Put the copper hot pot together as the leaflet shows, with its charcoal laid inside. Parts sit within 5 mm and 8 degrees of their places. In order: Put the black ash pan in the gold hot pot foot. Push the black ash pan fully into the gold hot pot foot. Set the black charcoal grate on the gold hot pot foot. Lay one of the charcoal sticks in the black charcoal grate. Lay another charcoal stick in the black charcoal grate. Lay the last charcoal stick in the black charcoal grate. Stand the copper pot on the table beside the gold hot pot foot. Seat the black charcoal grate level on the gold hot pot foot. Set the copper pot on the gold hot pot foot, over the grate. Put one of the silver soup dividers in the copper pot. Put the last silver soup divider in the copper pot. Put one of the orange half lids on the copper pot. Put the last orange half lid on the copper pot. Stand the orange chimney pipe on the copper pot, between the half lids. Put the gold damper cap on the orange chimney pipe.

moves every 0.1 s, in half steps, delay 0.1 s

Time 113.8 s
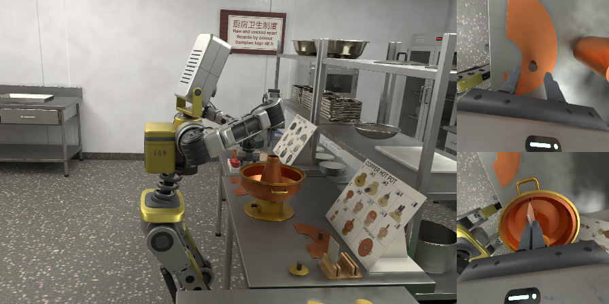C515 R549606664500600499600500509002e540558594 L529657717500600500599500512048e467580745

R500512500
hold
hold
R500500500
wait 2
R501502498
R501506498
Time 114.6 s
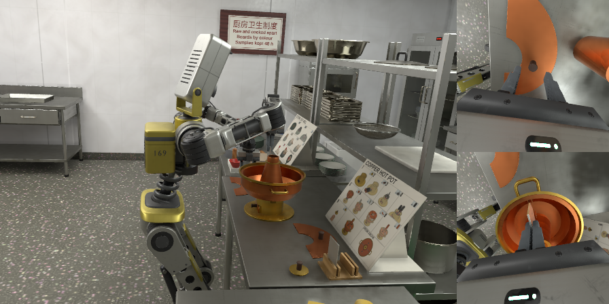C515 R549610664500600499600500509002e541559593 L529657717500600500599500512048e467580745

R500512500
R500518500
R500522500
R501522498
R500522500
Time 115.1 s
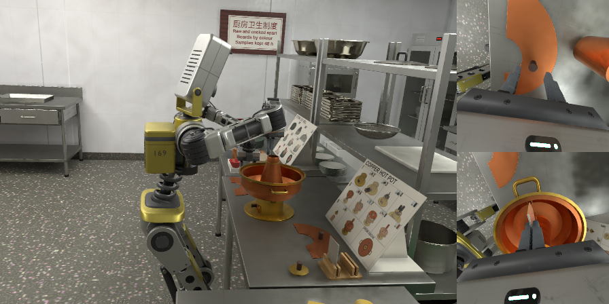C515 R549615664500600499600500509002e542562593 L529657716500600500599500512048e467580745

R500524500
R500526500
R500530500
R500534500
R500534500
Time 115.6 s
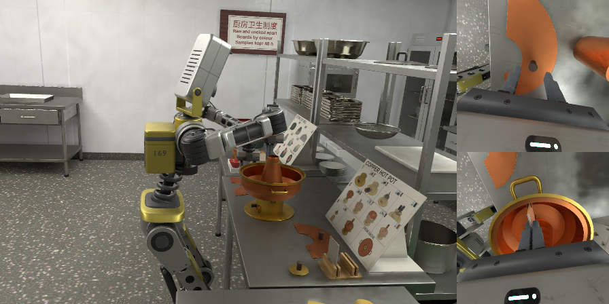C515 R549622664500600499600500509002e543564593 L529657716500600500599500512048e467580745

R500532500
R500524500502500501500
R500514500
R500506500
hold
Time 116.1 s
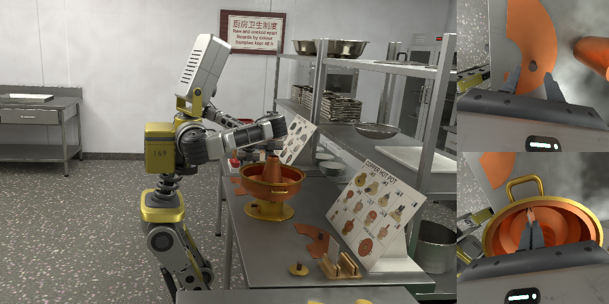C515 R549628664499600500600501509002e544568593 L529657716500600500599500512048e467580745

hold
R500502500500500500518
hold
hold
hold
hold
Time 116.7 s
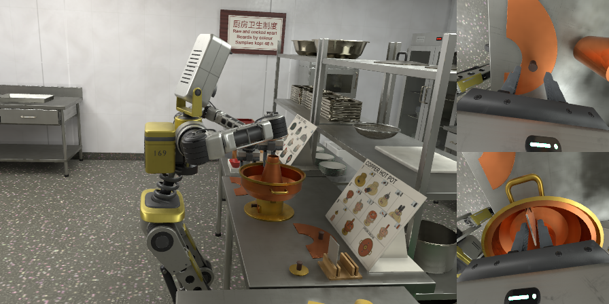C515 R549628664500600499600500509020e544568593 L529657716500600500599500512048e467580745

hold
hold
hold
hold
hold
